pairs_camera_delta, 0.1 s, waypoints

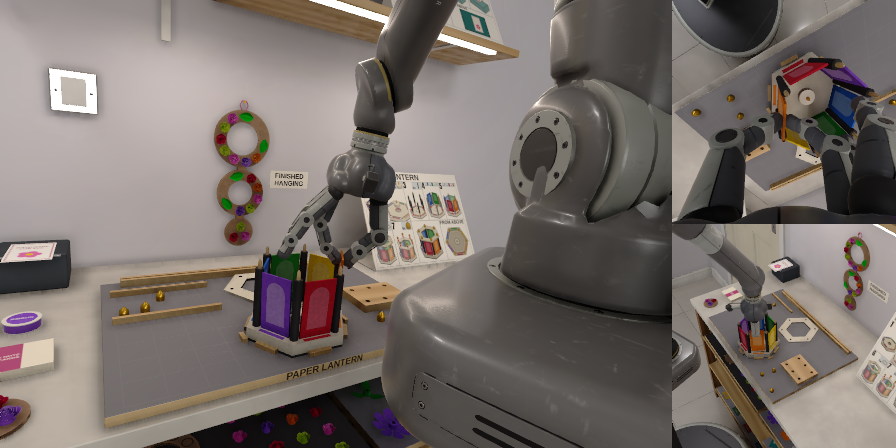R 12 51 658, -22 95 21, -97 -21 -7, 0, tips 0 -12 174, 30 96 176, 0 10 176, -30 95 176. Base. Camera 351, 10 -97 -21

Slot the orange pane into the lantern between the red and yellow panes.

position x=-1 y=+7 z=+2 thumb thumb_x=+0 thumb_y=+6 thumb_z=-3 index index_x=+0 index_y=+0 index_z=+0 middle middle_x=+0 middle_y=-9 middle_z=-4 ring ring_x=+0 ring_y=+1 ring_z=-1 | base forward=+0 left=+0 turn_left=+0.0
